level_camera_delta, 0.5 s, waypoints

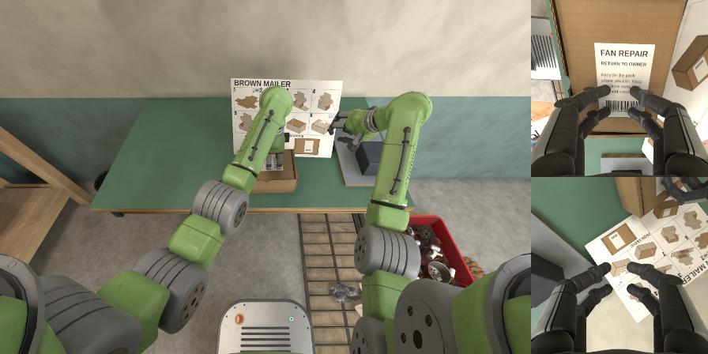R 245 484 533, -26 76 60, -82 -50 28, 21, tips 19 -19 147, 18 18 146, -18 19 146, -18 -19 146. L 27 595 498, 0 100 4, -4 -4 100, 26, tips 18 22 146, 18 -21 146, -18 -21 147, -18 21 147. Base. Head 0 54. Camera 698, 0 81 58, 100 0 0

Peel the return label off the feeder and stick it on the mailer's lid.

R500502501500500500514t500492500i500509500m500509500r500491500 L500493499499500500514t501509500i500490500m500488500r500513501
